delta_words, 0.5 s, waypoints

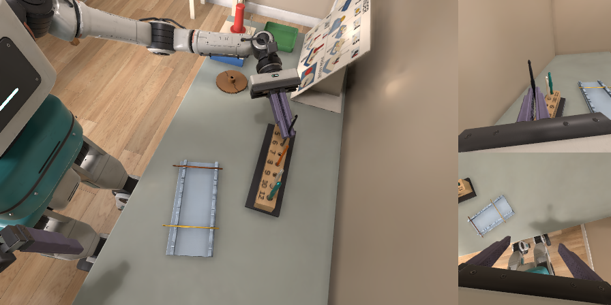R -266 424 5, 6 99 8, -67 10 -73, 128. L 184 503 347, 24 29 -93, -97 6 -23, 6. Base. Camera 678, 6 87 49, 100 -7 0

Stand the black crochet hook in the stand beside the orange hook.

R right 0 L right 10 down 26 away 5 tipnear 3 ccw 3 tipleft 2 close 6 B500500500
